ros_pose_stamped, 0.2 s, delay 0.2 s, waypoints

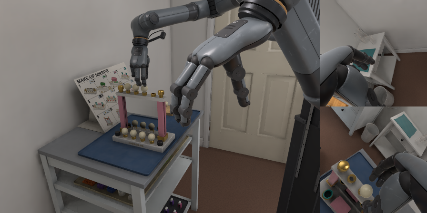R 438 -410 1076, -9 -22 -97, 46 85 -23, 38, tips 17 20 123, 26 76 124, 6 74 124, -13 41 62. L 453 203 1198, 0 0 -100, -100 0 0, 96, tips 17 13 122, 29 -106 123, 6 -107 125, -18 -107 121. Camera 627 521 1346, -24 -89 -38, -96 28 -4
right_pose: {position: {x: 0.4378, y: -0.4105, z: 1.0760}, orientation: {x: -0.243, y: -0.963, z: 0.117, w: 0.019}}
right_gripper: {position: 0.0384}
right_thumb: {thumb_x: 0.0166, thumb_y: 0.0203, thumb_z: 0.1229}
right_index: {index_x: 0.0262, index_y: 0.0760, index_z: 0.1243}
right_middle: {middle_x: 0.0056, middle_y: 0.0745, middle_z: 0.1244}
right_ring: {ring_x: -0.0133, ring_y: 0.0411, ring_z: 0.0625}
left_pose: {position: {x: 0.4531, y: 0.2030, z: 1.1982}, orientation: {x: 0.707, y: -0.707, z: -0.001, w: 0.000}}
left_gripper: {position: 0.0960}
left_thumb: {thumb_x: 0.0169, thumb_y: 0.0127, thumb_z: 0.1220}
left_index: {index_x: 0.0291, index_y: -0.1060, index_z: 0.1235}
left_middle: {middle_x: 0.0056, middle_y: -0.1069, middle_z: 0.1246}
left_ring: {ring_x: -0.0180, ring_y: -0.1070, ring_z: 0.1210}

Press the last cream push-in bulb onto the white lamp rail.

right_pose: {position: {x: 0.4036, y: -0.4676, z: 1.0766}, orientation: {x: -0.354, y: -0.930, z: 0.098, w: 0.018}}
right_gripper: {position: 0.0419}
right_thumb: {thumb_x: 0.0167, thumb_y: 0.0170, thumb_z: 0.1239}
right_index: {index_x: 0.0260, index_y: 0.0755, index_z: 0.1248}
right_middle: {middle_x: 0.0056, middle_y: 0.0757, middle_z: 0.1251}
right_ring: {ring_x: -0.0133, ring_y: 0.0405, ring_z: 0.0661}
left_pose: {position: {x: 0.4530, y: 0.2035, z: 1.1982}, orientation: {x: 0.706, y: -0.708, z: 0.000, w: 0.000}}
